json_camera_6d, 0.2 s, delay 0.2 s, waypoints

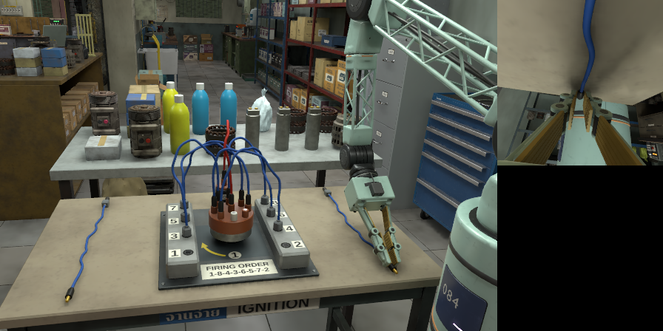R 392 255 1139, 13 84 -53, 98 -4 19, 14. Base. Camera 655, 3 -94 -35
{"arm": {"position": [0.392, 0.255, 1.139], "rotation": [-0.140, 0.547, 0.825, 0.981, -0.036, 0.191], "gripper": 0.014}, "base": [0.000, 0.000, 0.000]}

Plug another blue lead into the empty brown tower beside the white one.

{"arm": {"position": [0.393, 0.236, 1.132], "rotation": [-0.138, 0.547, 0.826, 0.981, -0.039, 0.190], "gripper": 0.000}, "base": [0.000, 0.000, 0.000]}
